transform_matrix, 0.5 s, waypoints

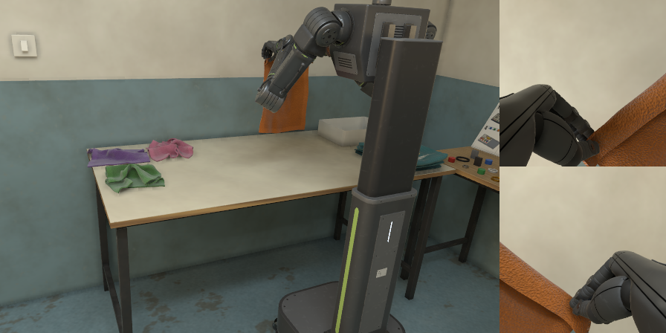R 601 -108 462, 67 0 -74, 74 0 67, 0, tips 9 36 104, 16 38 104, 2 50 106, -10 39 103, -23 40 92. L 602 95 460, 67 0 -75, -75 0 -67, 2, tips 13 -26 104, 16 -41 105, 5 -40 106, -10 -39 102, -23 -40 92. Base. Camera -1063 1021 658, 83 -43 -36, -44 -90 6
right matrix: 0.000 0.742 0.670 0.601 1.000 0.001 -0.001 -0.108 -0.001 0.670 -0.742 0.462; gripper: 0.000; thumb: 0.009 0.036 0.104; index: 0.016 0.038 0.104; middle: 0.002 0.050 0.106; ring: -0.010 0.039 0.103; little: -0.023 0.040 0.092
left matrix: 0.003 -0.746 0.666 0.602 -1.000 -0.001 0.002 0.095 -0.001 -0.666 -0.746 0.460; gripper: 0.002; thumb: 0.013 -0.026 0.104; index: 0.016 -0.041 0.105; middle: 0.005 -0.040 0.106; ring: -0.010 -0.039 0.102; little: -0.023 -0.040 0.092
base: 0.000 0.000 0.000

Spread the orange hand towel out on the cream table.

right matrix: 0.001 0.742 0.671 0.601 1.000 0.002 -0.003 -0.106 -0.004 0.671 -0.742 0.462; thumb: 0.015 0.055 0.096; index: 0.017 0.030 0.101; middle: 0.004 0.043 0.103; ring: -0.010 0.039 0.102
left matrix: 0.003 -0.745 0.667 0.602 -1.000 -0.003 0.001 0.097 0.001 -0.667 -0.745 0.460; gripper: 0.000; thumb: 0.015 -0.046 0.097; index: 0.016 -0.030 0.100; middle: 0.004 -0.033 0.103
base: 0.007 -0.024 0.000
